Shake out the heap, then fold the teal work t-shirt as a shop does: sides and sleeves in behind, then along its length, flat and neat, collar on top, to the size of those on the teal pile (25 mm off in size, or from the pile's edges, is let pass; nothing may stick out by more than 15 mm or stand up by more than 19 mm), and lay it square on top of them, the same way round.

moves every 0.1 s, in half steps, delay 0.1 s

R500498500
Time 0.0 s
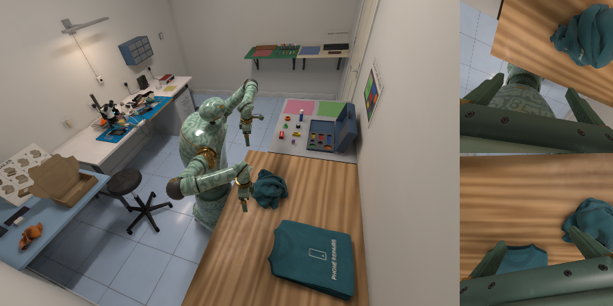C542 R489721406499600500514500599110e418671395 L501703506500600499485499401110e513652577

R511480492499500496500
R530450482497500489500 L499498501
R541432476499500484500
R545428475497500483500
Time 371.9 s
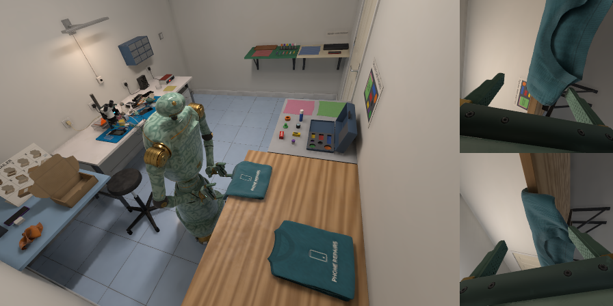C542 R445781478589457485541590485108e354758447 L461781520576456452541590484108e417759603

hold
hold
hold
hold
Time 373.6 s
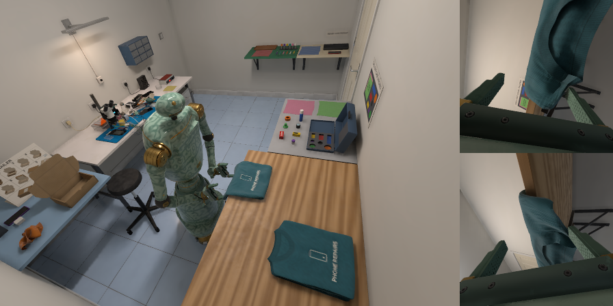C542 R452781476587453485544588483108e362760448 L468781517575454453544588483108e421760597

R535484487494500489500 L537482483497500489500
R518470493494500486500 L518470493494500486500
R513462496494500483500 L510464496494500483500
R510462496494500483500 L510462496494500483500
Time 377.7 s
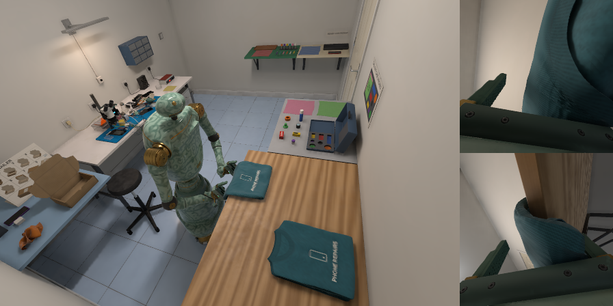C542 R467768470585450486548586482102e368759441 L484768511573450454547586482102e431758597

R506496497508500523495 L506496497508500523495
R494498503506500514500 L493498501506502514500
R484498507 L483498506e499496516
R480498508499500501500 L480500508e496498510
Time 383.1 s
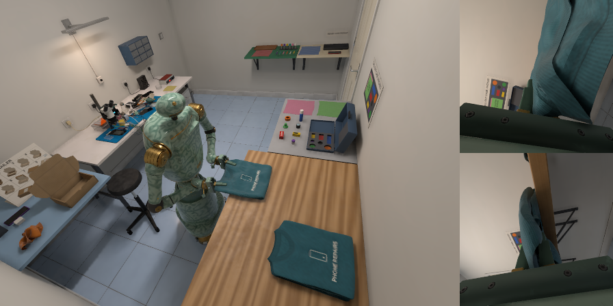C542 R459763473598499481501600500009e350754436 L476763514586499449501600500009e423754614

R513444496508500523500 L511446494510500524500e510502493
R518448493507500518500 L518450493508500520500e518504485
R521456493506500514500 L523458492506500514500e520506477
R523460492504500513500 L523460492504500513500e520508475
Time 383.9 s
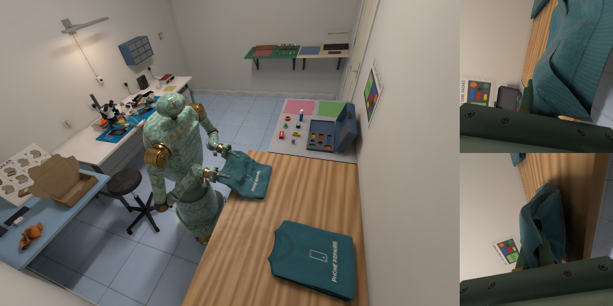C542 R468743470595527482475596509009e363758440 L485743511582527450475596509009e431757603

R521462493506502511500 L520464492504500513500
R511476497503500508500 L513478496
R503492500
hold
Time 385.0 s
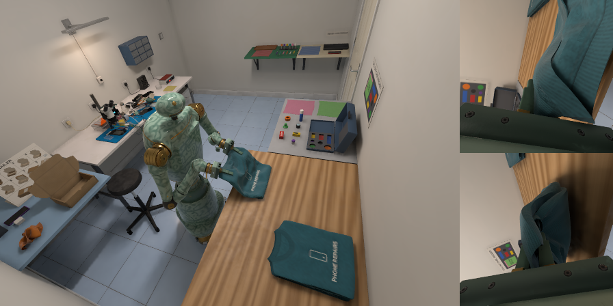C542 R471737469593534483468594512009e370760444 L488737509580533451468594512009e433758597

R540458483499500493500 L538456485499500493500
R547452482497500492500 L545452480497500492500
R544450482497500492500 L544452482497500492500
R543448483497500492500 L543448483497500492500
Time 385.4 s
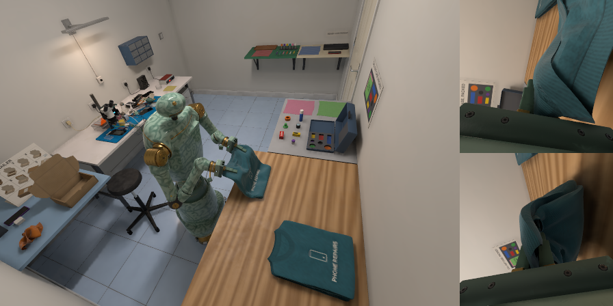C542 R481728465594528482474596510009e382759443 L497728506582528450474596510009e442757589

R544450482497500492500 L545450483497500492500
R544454482497500492500 L545454483497500492500
R543454483497500492500 L543456483497500492500e547478485
R541456485497500492500 L538458485497500492500e544478487
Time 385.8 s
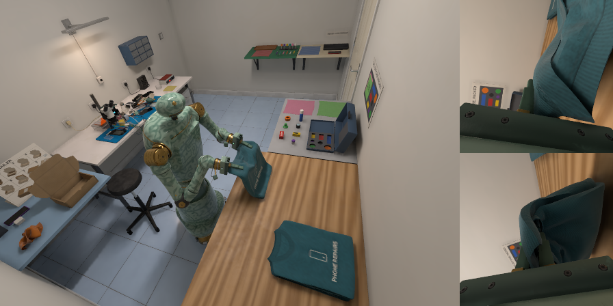C542 R491717461596521482480598508009e393756442 L507717502584522450480598508009e452753583

R540458483496500490500 L538458485497502492500e537480486
R540458483496500490500 L541458485496500490500e534478486
R535460485497500492500 L538460485496500490500e533478487
R520476492 L521476493
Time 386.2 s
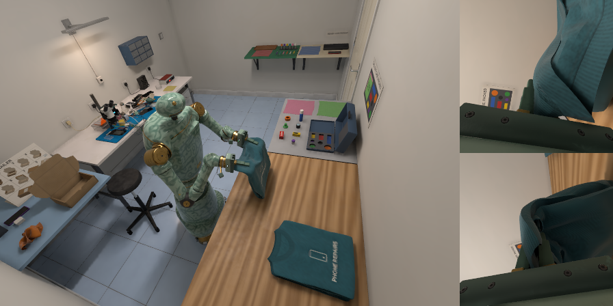C542 R500708458597515481486599505009e402751439 L516708498585515449486599506009e460748580

R506490497500500497500 L506490500
hold
L497498500
hold
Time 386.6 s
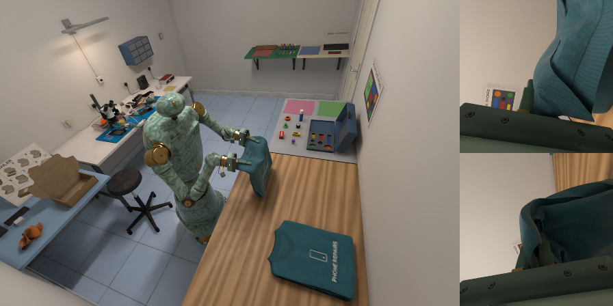C542 R501707457597514481487599505009e403751439 L517707498585514449487599505009e461747580

hold
R499496501 L499496501
R497484500499500499500e497486500 L497484500e492492497
R496466501e493470504 L496466501499500499500e484476493
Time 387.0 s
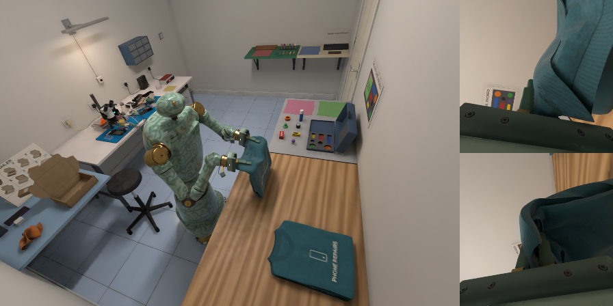C542 R501706457597513481487599505009e403750439 L517706498585514449487599505009e460747579

R496452501e494458508 L494452503e482464493
R496446501e497454511 L497446503e487458490
R499450501e499454510 L500450500e489456491
R500458500e493456507 L500458500e489458497
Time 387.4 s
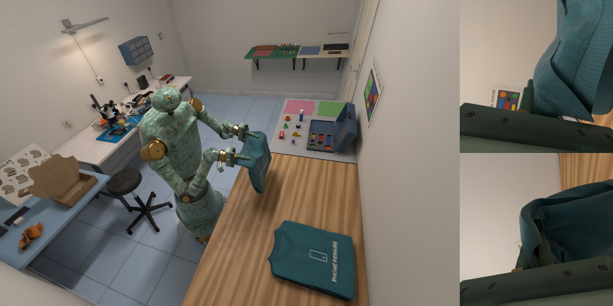C542 R500695458597513481488599504009e403740441 L517695498585514449487599505009e457737577

R500462500e490458504 L500460500e489458500
R500464500e490458504 L500462500e489458500
R500474500e484460501 L500474500e486462506
R501488499e487476501 L500490500e486478506
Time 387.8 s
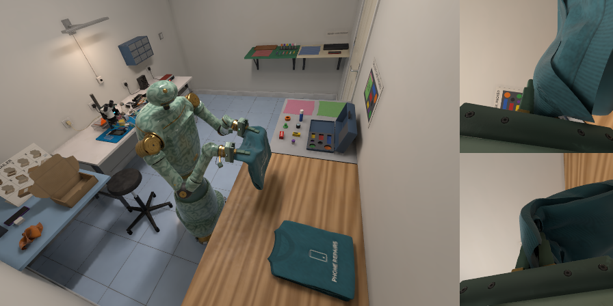C542 R500687457597513481487599505009e400730442 L517687498585514449487599505009e454728577

R499498499
hold
R500498500
hold
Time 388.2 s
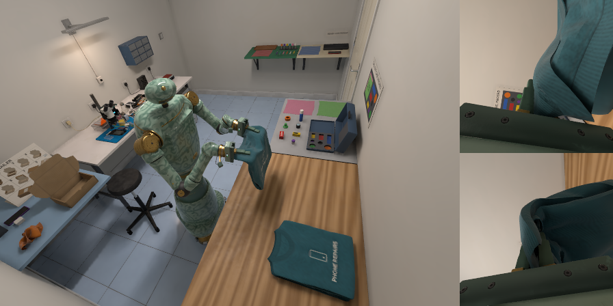C542 R501688457597513481487599504009e399730442 L517688498585514449487599505009e453728578

hold
hold
hold
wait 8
B501499500
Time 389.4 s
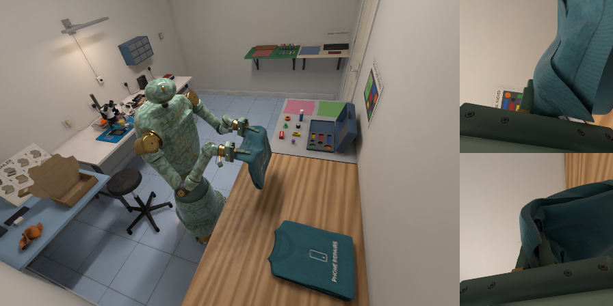C542 R501687457597513481487599504009e399730442 L517687498585514449487599505009e453728578

B503496500
B506491500
L500500497 B508487500
B511483500
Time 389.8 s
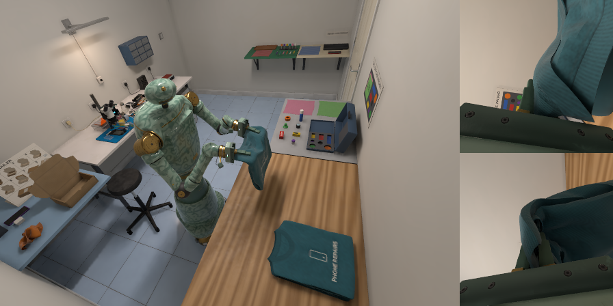C542 R501687453597513481487599504009e400730438 L518687494585514449487599505009e454728574

B514479500
B516476500
B519472500
B521469500
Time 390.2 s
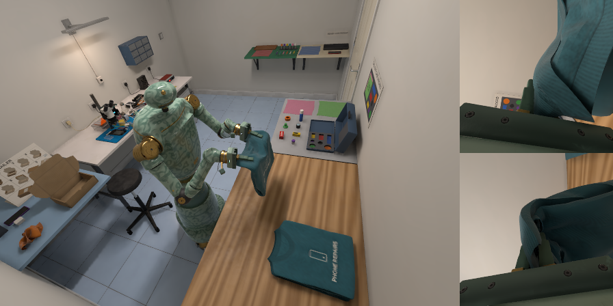C542 R504687441597513481487599504009e403730425 L521687482585514449487599505009e457728561

B523466500
B524464500
B525462500
B526460500
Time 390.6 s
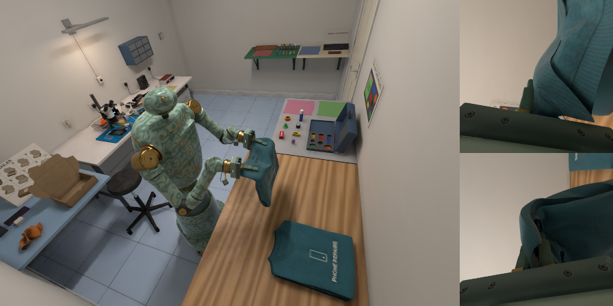C542 R509687422597513481487599504009e407730407 L526687463585514449487599505009e461728543

B528458500
B529457500
B529457500
B528457500
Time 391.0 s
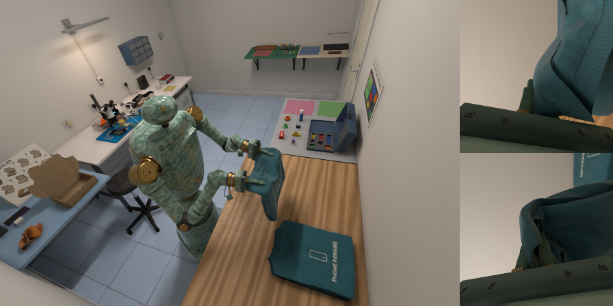C542 R514688400597513481487599505009e413730384 L531687440585514449487599505009e467728520

B528457500
B528458500
B528459500
B527460500
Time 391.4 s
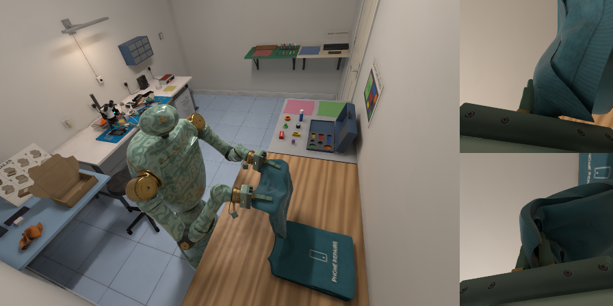C542 R519687378597513481487599504009e418730362 L536687419585514449487599505009e472728498

B525463500
B523465499
R499496504500500500500 B521467499
B519471500
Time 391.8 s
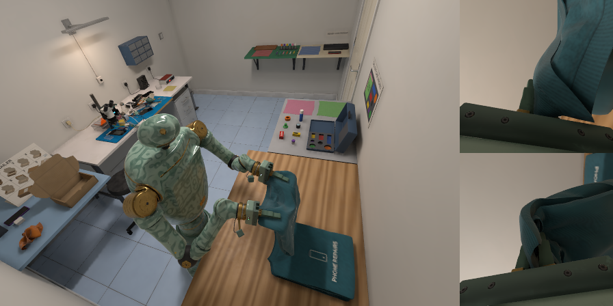C542 R523687359597513481487599505009e422730344 L540687400585514449487599505009e476728480

R499498501 B517474500
B515477500
B513482500
B510486500
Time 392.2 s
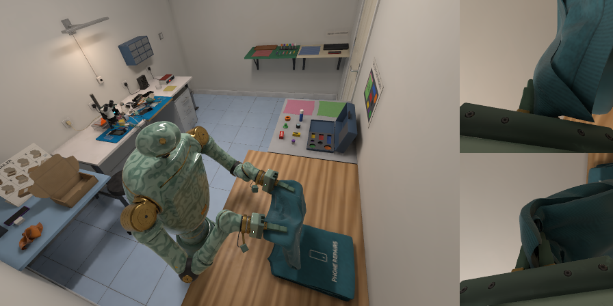C542 R526687347597513481487599505009e425730332 L543687388585514449487599505009e479728468

B507489500
B504493500
hold
hold
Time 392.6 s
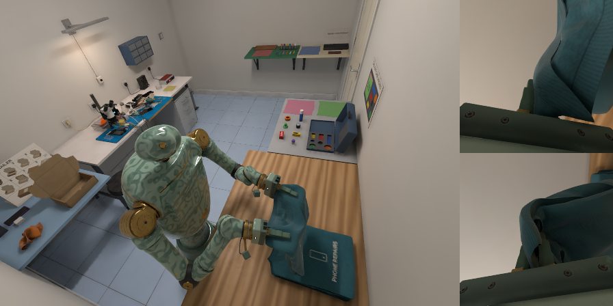C542 R527687343597513481487599505009e425730328 L543687384585514449487599505009e479728464

hold
hold
hold
hold
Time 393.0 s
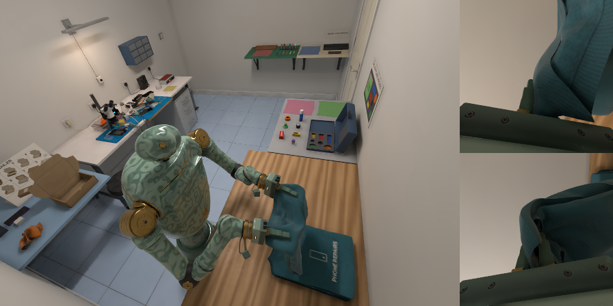C542 R527687344597513481487599505009e425730328 L543687384585514449487599505009e479728464

hold
hold
hold
hold
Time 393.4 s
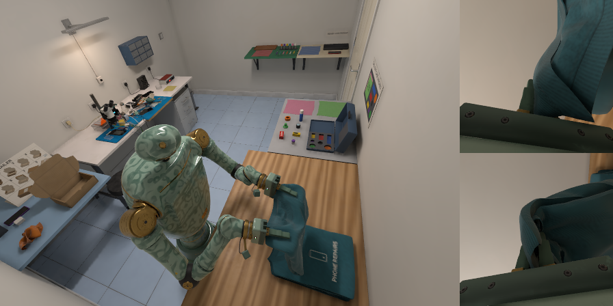C542 R527687344597513481487599505009e425730328 L543687384585514449487599505009e479728464

hold
hold
hold
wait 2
R526504489 L527504490
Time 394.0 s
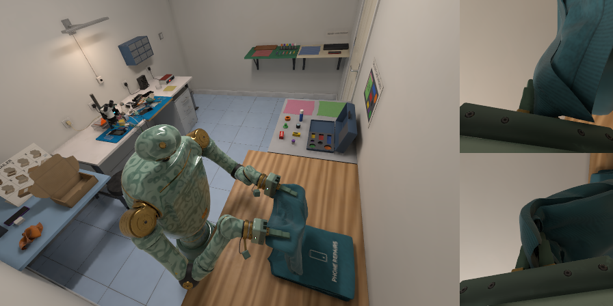C542 R527687344597513481487599505009e425730328 L543687384585514449487599505009e479728464

R552510479 L552510479
R564514473500502500500 L565514475
R561512473 L565514475500502500500
R558510476 L561510476
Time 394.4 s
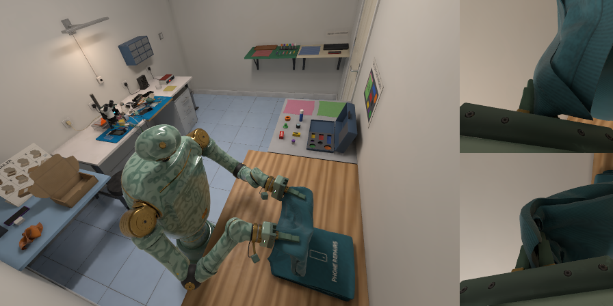C542 R538690339597514480487599505009e431725326 L555690380585514449487599505009e485723462

R560510475 L561510476
R561512473500502500500 L564512476
R560512475 L564512476501502499500
R561512476 L564510476
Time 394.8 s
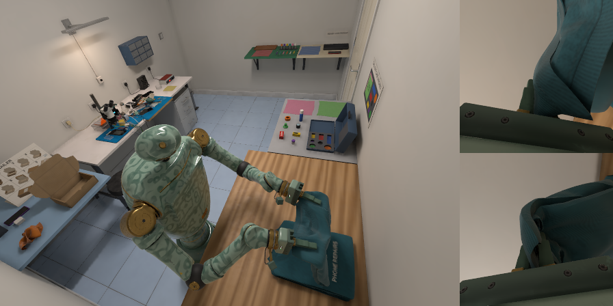C542 R551693334597514479487599505009e438720325 L569693374584514448487599505009e491717459

R559512478501500499500 L562510478
R558512476 L561510476
R557512478500502500500 L559510478499502499500
R544510482 L545512483
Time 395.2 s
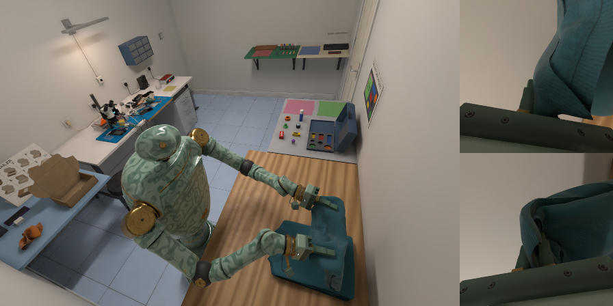C542 R565696328597514479487599505009e445713326 L583695369584514447487599505009e496709453

R530512490 L531512489500500500500
R523512492 L523510492
R521510490 L523510492
R523512492 L524510493
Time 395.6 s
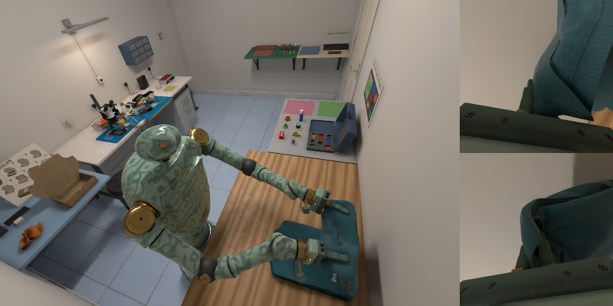C542 R572698326597514479487599505009e449709327 L590698366584513447487599505009e498705449

R521512493 L521512493
R511508494 L513508496
R501504499 L501504499
R499502501 L497500500
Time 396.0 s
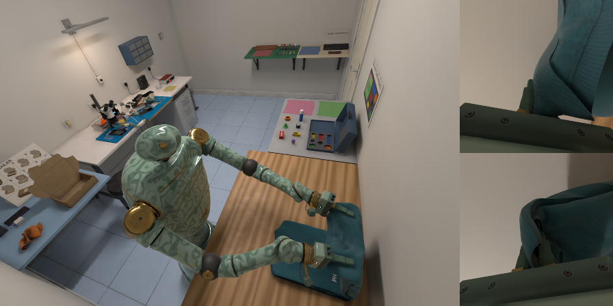C542 R576701324597514479487599505009e451707328 L594701365584514447487599505009e498703446

R499502501 L497502500
R499502501 L499504501
R499504501 L499504501
R497506500 L499506501
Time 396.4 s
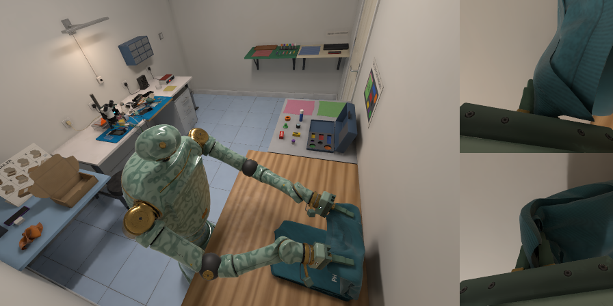C542 R576702324597514479487599505009e451707329 L594702365584514447487599505009e498704446

R496510501 L497510500
R497514500 L497514500
R494514503 L494514503
R482512507501500501500 L483512508501500501500
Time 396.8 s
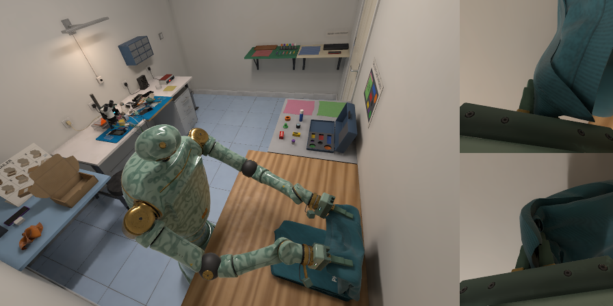C542 R576705324597514479487599505009e450709329 L594705365584514447487599505009e497705446

R467512513503500503500 L469512514
R460512517501500504500 L459514515501500504500
R460514517501500504500 L460514517501500504500
R460522517503500506500 L459520518503500506500
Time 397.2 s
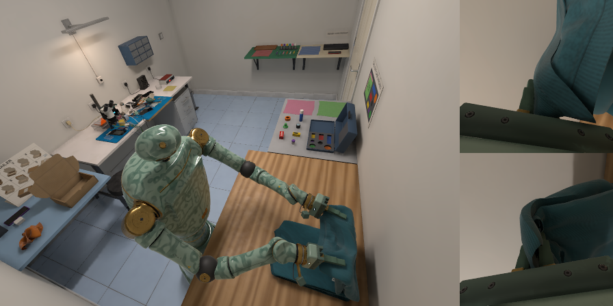C542 R569708327596517479484599506009e444715328 L587708368583516447484599506009e494712452

R457528520503500506500 L455528520503500508500
R455530520501500507500 L453530518503500508500
R455532520503500508500 L453532518504502507500
R459534518503500508500 L459534518504502507500
